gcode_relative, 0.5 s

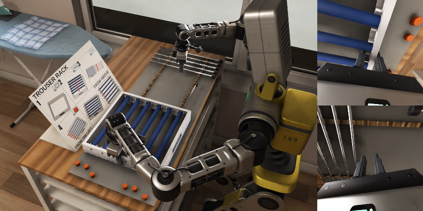R 477 -320 66, -1 0 -100, -25 97 1, 22. L 503 287 48, 0 0 -100, 1 100 0, 24. Base. Camera 67 906 1063, 29 -65 -70, -92 -39 -2

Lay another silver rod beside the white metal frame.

T1 G91 G1 X19.2 Y-44.9 Z-5.0 A-0.2 B-0.5 C-13.7 S21.6
T2 G91 G1 X0.0 Y0.0 Z0.0 A0.0 B0.0 C0.0 S0.4
